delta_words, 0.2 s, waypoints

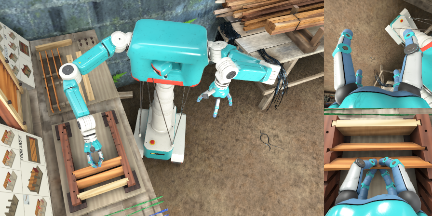R -245 1187 503, 24 70 -67, -84 50 23, 8, tips 0 -11 123, 12 0 123, 0 10 123, -11 0 122. L 294 910 702, 0 100 0, -99 0 10, 126, tips 0 73 123, 73 0 123, 0 -73 123, -73 0 123. Base. Camera 1253, 5 81 58, 100 -6 0

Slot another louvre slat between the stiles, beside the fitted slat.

R right 1 down 5 near 4 close 8t500508496i487501493m502486492r511501494 L right 0 B500500500
